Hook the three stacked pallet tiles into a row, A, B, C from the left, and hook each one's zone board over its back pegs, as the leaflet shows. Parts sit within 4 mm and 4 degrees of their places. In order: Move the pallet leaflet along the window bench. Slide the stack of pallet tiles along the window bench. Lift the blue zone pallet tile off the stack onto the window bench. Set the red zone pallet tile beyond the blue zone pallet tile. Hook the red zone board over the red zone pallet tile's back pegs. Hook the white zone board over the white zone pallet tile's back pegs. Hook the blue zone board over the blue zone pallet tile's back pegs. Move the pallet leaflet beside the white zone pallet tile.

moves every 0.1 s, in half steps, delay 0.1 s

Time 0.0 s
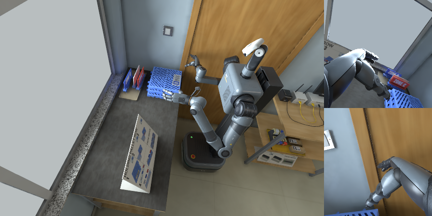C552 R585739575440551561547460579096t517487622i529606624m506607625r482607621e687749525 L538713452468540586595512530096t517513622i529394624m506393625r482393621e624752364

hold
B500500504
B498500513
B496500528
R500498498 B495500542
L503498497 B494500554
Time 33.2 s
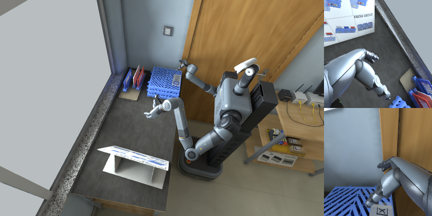C552 R565758578437570534535486593096t517487622i529606623m506607625r482607621e657777516 L503740437470552580547435560096t517513622i529394623m506393624r482394621e574759362

R472496512482484498500 L535516601507502498500e488504549
R472496514482484498500 L535516599507502498500e491504551
R472498514482484498500 L535516601507504498500e492504556
R472498514482484498500 L535516601506504500500e494502556
R472498514482484500500 L535514601506504500500e496500559
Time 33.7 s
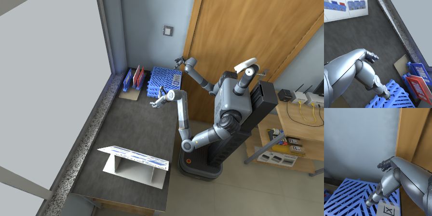C552 R557757581435575511520503598096t517487622i529606623m506607625r482607621e648775522 L513744465473548584547430554096t517513622i529394623m506393624r482394621e571760376

R472498514482484500500 L537514600507504498500e500498560
R470498513482484498500 L541518599507502498500e502498560
R468496515482484498500 L542516597e501496562
R468498515482484500500 L544518595e504492565
R468498515484484500500 L547518594e507488564
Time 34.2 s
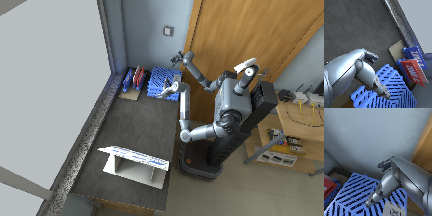C552 R548757584436576488505520598096t517487622i529606623m506607625r482607621e638772528 L523749492475544587547427550096t517513622i529394623m506393624r482394621e570760393

R472498512486486499500 L542514578
R479498509488490499500 L531510557
R488498505 L517506531
R496498501 L506502510
hold
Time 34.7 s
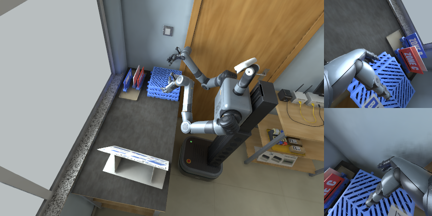C552 R541757586438573471495532594096t517487622i529606623m506607625r482607621e631767532 L532752511475544587547427550096t517513622i529394623m506393624r482394621e572757406

R500498498500500500500 L500498498
hold
L500500498500502500500
L496502484496506501500
L488502464491512504500
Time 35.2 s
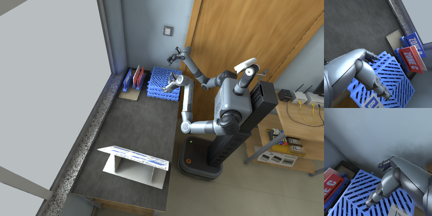C552 R541757586438573471495532594096t517487622i529606623m506607625r482607621e630767532 L533752511476543587547427550096t517513622i529394623m506393624r482394621e572757406

L480502446486520507500e480498450
L476504430480526507500e474496438
L473506425477528509500e479494435
L473506425477528509500e483492434
L475504426479526509500e483488434
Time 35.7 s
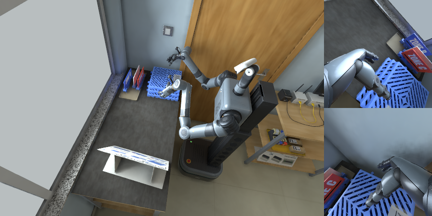C552 R541757586438573471495532594096t517487622i529606623m506607625r482607621e630767532 L528754496489555583561438549096t517513622i529394623m506393624r482394621e568757393

L475506426479526509500
L473508425478528507500
L473508427478528507500
L475512428477528509500
L477514428477526509500
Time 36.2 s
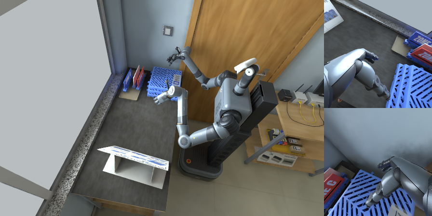C552 R541757586438573471495532594096t517487622i529606623m506607625r482607621e630767532 L521756476504570571577453542096t517513622i529394623m506393624r482394621e564754376

L477516428477526509500e499478436
L475520426477528509500
L475520426477528509500
L477520428480526507500
L477522428480526507500
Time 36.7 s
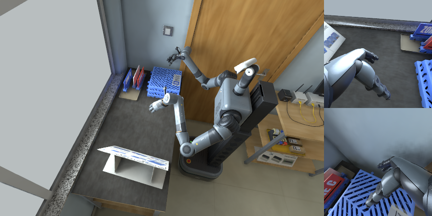C552 R541757586438573471495532594096t517487622i529606623m506607625r482607621e630767532 L515762455513584552590468529096t517513622i529394623m506393624r482394621e565748359

L477524428477528509500
L477522428477528509500
L477524428479526509500
L477524428479526509500e516470452
L477522428477526509500
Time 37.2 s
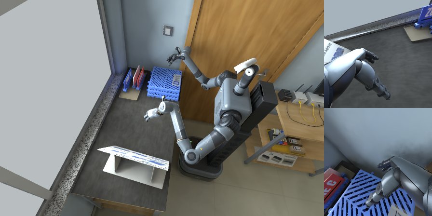C552 R541757586438573472495532595096t517487622i529606623m506607625r482607621e630767532 L509768435516594530597480510096t517513622i529394623m506393624r482394621e569743345

L477524426477526509500
L479526429477528509500
L479524429479528509500
L479524429479526509500
L479524427477526509500
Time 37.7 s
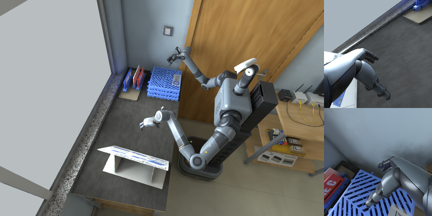C552 R541757586438573472495532595096t517487622i529606623m506607625r482607621e630767532 L502775415513599506599488488096t517513622i529394623m506393624r482394621e574735334

L479528427477526509500
L479532429479528509500
L479534429479528509500
L481538427477526509500
L481540427477526509500
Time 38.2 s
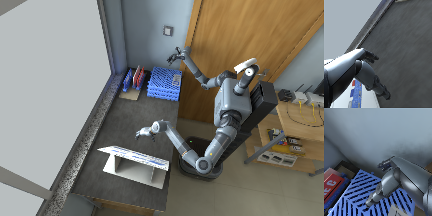C552 R541757586438573472495532595096t517487622i529606623m506607625r482607621e630767533 L496783394503599484593492465096t517513622i529394623m506393624r482394621e580730327

L482534440482522506500
L486526455486516505500e509486490
L494514476493510504500
L498504491
hold
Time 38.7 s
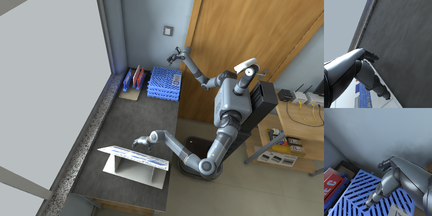C552 R541757586438573472495532595096t517487622i529606623m506607625r482607621e630767532 L491791380493595470586490450096t517513622i529394623m506393624r482394621e583727324

hold
L496500493
L492500484
L488500472
L485500459500498500500
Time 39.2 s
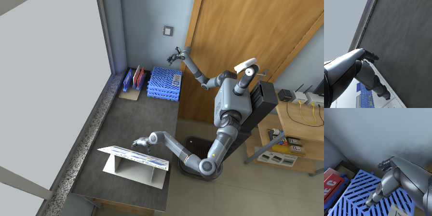C552 R541757586438573472495532595096t517487622i529606623m506607625r482607621e630767532 L490791377493595470586491450096t517513622i529394623m506393624r482394621e584726324

L484498447
L485500435500498500500
L487500427500498500500
L489500427
L487500427500498500500
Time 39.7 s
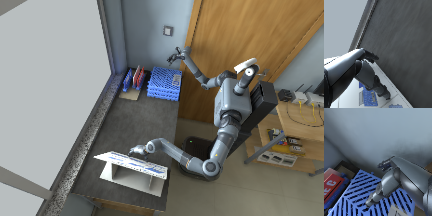C552 R541757586438573472495532595096t517487622i529606623m506607625r482607621e630767533 L486791361493595470587491451096t517513622i529394623m506393624r482393621e586722321

L487500429500496500500
L487500429
L487500427
L487500427500498500500
L489498436498496500500
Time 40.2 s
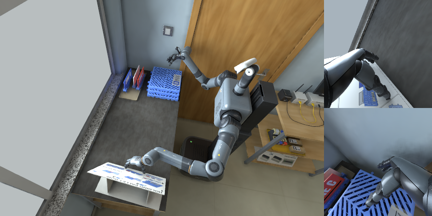C552 R541757586438573472495532595096t517487622i529606623m506607625r482607621e630767532 L483791342494595470588491452096t517513622i529394623m506393624r482393621e589718319

L497490479
L507480529500498500500
L515474565502498500500
L519470581504496499500
L520470587509490496500
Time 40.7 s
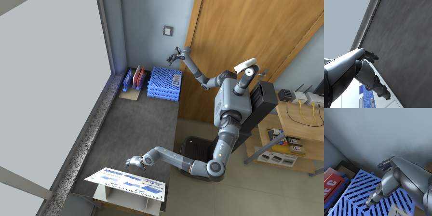C552 R541757586438573472495532595096t517487622i529606623m506607625r482607621e630767532 L484787345495595470589491455096t517513622i529394623m506393624r482393621e589716318

L521470590514482493500e488498505
L524472593518476492500
L526472593522474493500
L526472595523472491500
L526470593523472491500
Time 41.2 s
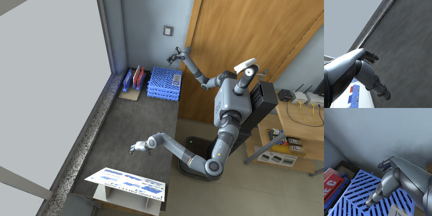C552 R541757586438573472495532595096t517487622i529606623m506607625r482607621e630767533 L491779370505599486595491472096t517513622i529394623m506393624r482393621e587716319

L526472593523472491500
L524474586523474491500
L516484553514484495500
L506496518
hold
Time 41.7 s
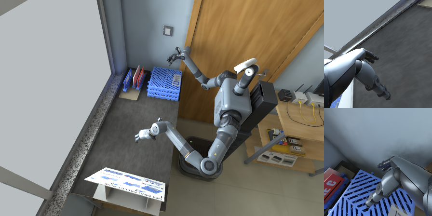C552 R541757586438573472495532595096t517487622i529606623m506607625r482607621e630767533 L497773391512599504599488490096t517513622i529394623m506393624r482393621e582721323

hold
hold
L511488540511490497500
L524476578520478493500
L528472594523472491500e470522528
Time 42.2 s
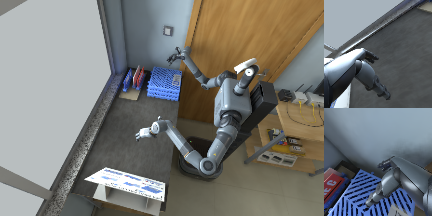C552 R541757586438573472495532595096t517487622i529606623m506607625r482607621e630767533 L498771396514599510599487494096t517513622i529394623m506393624r482393621e582723324

L528474594523472491500e470524532
L528474594523472491500e469528535
L528474594523472491500e467530541
L526474593523472491500e466530545
L528474594523472491500
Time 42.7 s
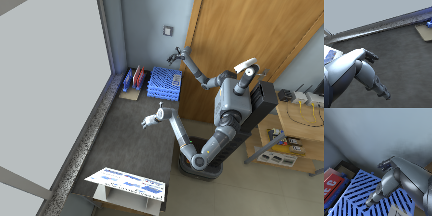C552 R541757586438573472495532595096t517487622i529606623m506607625r482607621e630767532 L506764422516593535596477517096t517513622i529394623m506393624r482393621e573730333

L528474594523472491500
L528474594525474492500
L530478594525474492500
L531482592523472491500
L531486592523472491500e477524568
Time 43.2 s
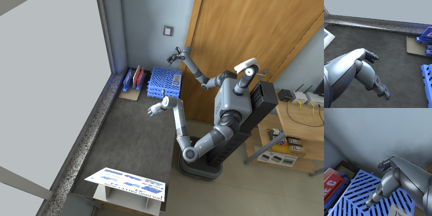C552 R541757586438573472495532595096t517487622i529606623m506607625r482607621e630767532 L514757449511581557587464535096t517513622i529394623m506393624r482393621e565739348

L528488594523472491500e481524569
L530492594523472491500e484524574
L530494594523472491500
L530494594524472494500
L532498595524472494500
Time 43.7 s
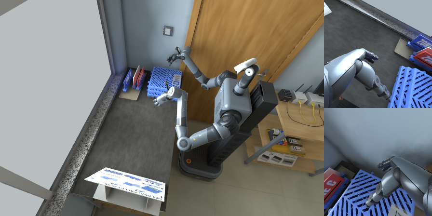C552 R541757586438573472495532595096t517487622i529606623m506607625r482607621e630767532 L522754475500567575572448546096t517513622i529394623m506393624r482393621e560745368

L532498595523472491500e504518583
L530498594523472491500e510516585
L530498596525472492500e528530596
L531498592523474491500e535528593
L527498575518478494500
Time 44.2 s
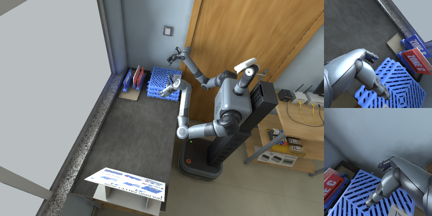C552 R541757586438573472495532595096t517487622i529606623m506607625r482607621e630767532 L530753501483550585554432550096t517513622i529394623m506393624r482393621e563752392

L520498552513484497500
L510500525509492498500
L502500507
hold
L500500500500500500500
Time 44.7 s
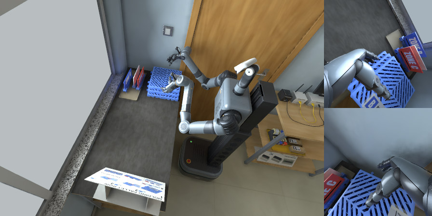C552 R541757586438573472495532595096t517487622i529606623m506607625r482607621e630767532 L533752511476543587547427549096t517513622i529394623m506393624r482393621e567754403

R500502500 L500502500
R500516498 L500514500
R501534496498498500500 L499530498
R500552494496498501500 L499546498500500498500
R500562494496498501500e525518482 L500556498
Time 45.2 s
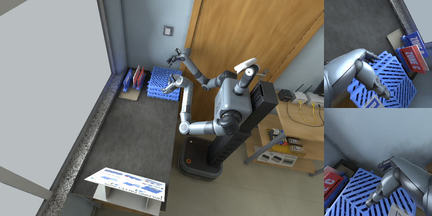C552 R541762586439573470494533594096t517487622i529606623m506607625r482607621e631768531 L533757511476543587547427549096t517513622i529394623m506393624r482393621e568755403

R502558492494496500500 L500554498500500498500
R502544490489494501500 L500544498
R502520484483492504500 L500524498
R501502478476488504500
R501494480477488502500
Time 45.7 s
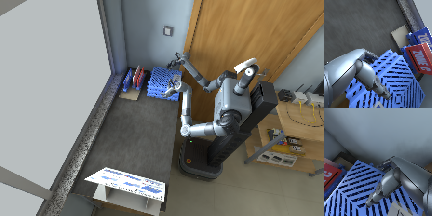C552 R542773582439568459488543589096t517487622i529606623m506607624r482607621e635771527 L533767511477543587546426549096t517513622i529394623m506393624r482393621e571759400

R501496486481490501500 L500502500
R500510498487496501500 L500514500
R500524506494502500500 L500526500
R500530502496502501500 L500532500
R498526491496498501500 L500530498
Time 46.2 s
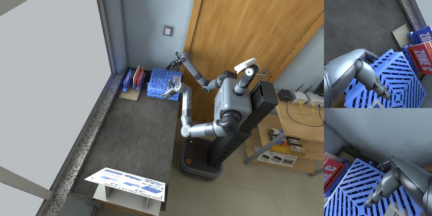C552 R542775580440561448484554582096t517487622i529606623m506607625r482607621e633771527 L533771511477543587546426549096t517513622i529394623m506393624r482393621e572760399

R499514481493494502500 L500516498
R498504473491490502500 L500504498
R498500475492492500500 L500502500
R499502481494494500500 L500504500
R499514496493504502500 L501516502e509508504
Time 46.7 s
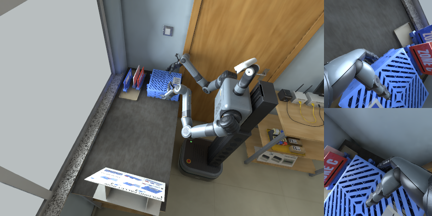C552 R542778575442557442479559578096t517487622i529606623m506608624r482608621e634772525 L533774511477543587546426549096t517513622i529394623m506393624r482393621e573761398

R499528506493514502500m500499500 L501528504e516512504
R498532508491514502500 L502532507e515510506
R498528501489508501500 L504528509e512506509
R500516492492498500500 L503518513e509504513
R500504484498488501500 L501506513
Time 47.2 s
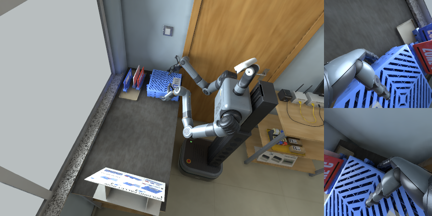C552 R541784575437551441483565574096t517487622i529606623m506607624r482607621e634774522 L533781513477543587546426549096t517513622i529394623m506393624r482393621e576764399

R498500473500486500500 L500500502
R496500460500486500500 L497498487
R490502440498490500500m500497501r500496501 L493498463500500498500
R486504424496494499500m500495502 L489498444m500503501
R484504416496494499500m500494502r501494502 L488500433
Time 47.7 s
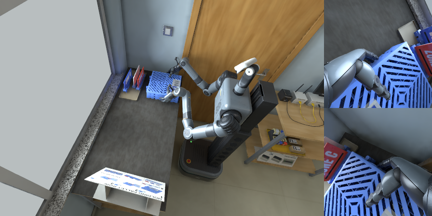C552 R541784566443552436476564573096t517487622i529608623m506611623r482611620e635775520 L532782508476545586546427551096t517513622i529393623m506390624r482391620e577765398

R484504416i500498501m500493502r501493502 L488500433m500504501r500503501
R481504417496496501500r501493503 L489500436m500505501e535528451
R481504417i500497501m500492502e518510476 L489500436r500504501e556538464
R484506416m500492502r501493503e528508488 L489500436i500501500e563538470
R484506416m500491502r501492502e528504497 L489500436m500506502r500504502e553528468
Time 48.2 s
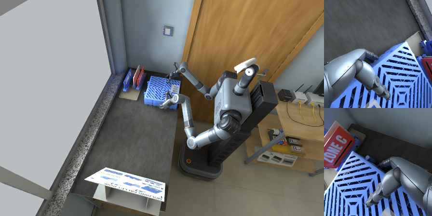C552 R537784547443552436475563574096t517487622i529607623m506610624r482609621e638778512 L528782488476545586546427551096t517513622i529393623m506391624r482391620e584771384

R482506415e523504498 L489498436504502501500r500504502e550524471
R482506415e512506484 L487500435i500502501r500505502e545518468
R482506413m500492502r501493502e507506481 L487500435504502499500m500507502
R482506413e512502495 L489500436m500507502
R482506413m500492502e508502494 L489500437m500508502r501505501
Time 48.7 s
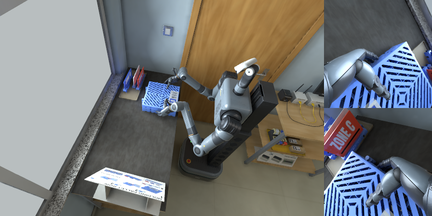C552 R533784528443552436475563574096t517487622i529606623m506608624r482607621e644780510 L524782469476545586546427551096t517513622i529394623m506391624r482392621e596776374

R482506413 L489500437r501506501
R482506413e497504479 L489498437
R482506413e500500498 L487498437
R484508414e497500497 L487498437m500508501
R484508414r501495501 L488498439
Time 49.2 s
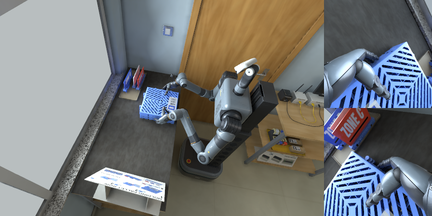C552 R529784509443552436474562574096t517487622i529605624m506607625r482606621e645780509 L520782449476545586546427551096t517513622i529395624m506392625r482393621e601775361

R482506413e488504481 L489498437
R483506418e487498503 L490498442i500500499
R489506444e494496509 L494498468
R495506472i500500499 Lm500508502
Rr500496501 Lr500505502
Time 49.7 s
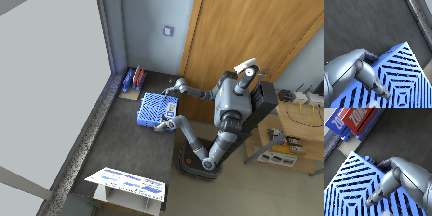C552 R526784494444552436474563574096t517487622i529605624m506607625r482606621e643780509 L518782434476545586546427551096t517513622i529396624m506392624r482393621e606773351

Ri500499500 Li500498499
R497506481i500495502r500497501 L500498506i500497499
R492506457i500498502 L497498481504502501500
R487506429490496500500r500497502 L491498454502502500500i500497499m500508501
R484506416i500501500m500494502e480500497 L489498437r500504501
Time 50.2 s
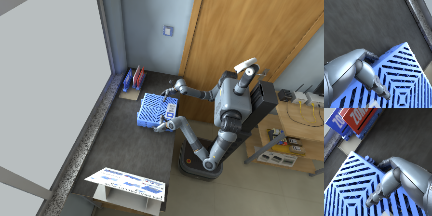C552 R526784490444551435474563573096t517487622i529605624m506607625r482606621e642780508 L517782431476546585546428552096t517513622i529394624m506393625r482393621e607772350

R484506414490496500500r500497501e480496505 L487498435502500500500i500499500
R486506416488494499500r500497501e480500489 L486498439
R485504418487494501500e478500490 L488498439500500500500i500501500
R485506418487496501500e475496500 L489498437500500500500
R486506416487496501500e475496494 L487498437500500500500m500509502
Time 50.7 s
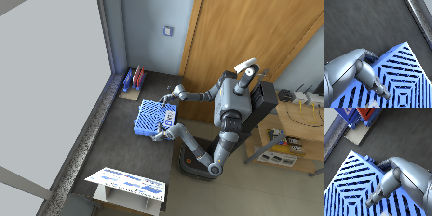C552 R522783470445548432472566569096t517487622i529606624m506607625r482607621e636780507 L513782411475548584546429554096t517513622i529394623m506393624r482393621e612768341

R488504417m500493501e472494497 L485498436500500502500
R487504419489494501500e470494497 L487498437500498502500
R485504420487494501500e469494490 L487498437
R485504420487496501500e464492495 L487498437500500500500
R487504419487496501500i500501500r500498500e462490497 L487498437500500502500
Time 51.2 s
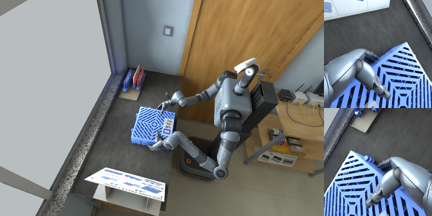C552 R519783451447544428470570565096t517487622i529606624m506606625r482606622e628778506 L509783392473550582545431557096t517513622i529394623m506393625r482393621e616764334

R487504419e459486498 L487498435500500502500
R487504419488494499500m500495501e463488485 L487498435500500500500
R485504420487494501500e471494468 L487498437498498500500m500509501
R487504420489496501500m500496501e477498459 L487498437498498501500r500503501
R488502425489496501500e479496460 L486498439
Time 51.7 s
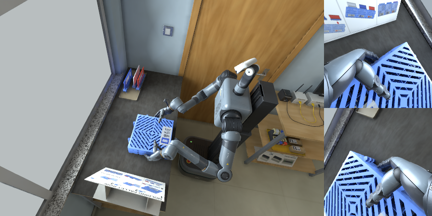C552 R515783432449540424468573560096t517487622i529605624m506606624r482605621e618775503 L506783373471553580544434560096t517513622i529394623m506393625r482393621e618759330

R494502451r500500501 L489498454
R500502484 L493496469
R503500505m500497501r500501500 L497490479500500500500m500507501
R503496513m500498501 L497480481r500499500
R502486509m500500501r500503499 L497464479m500495499r500497499
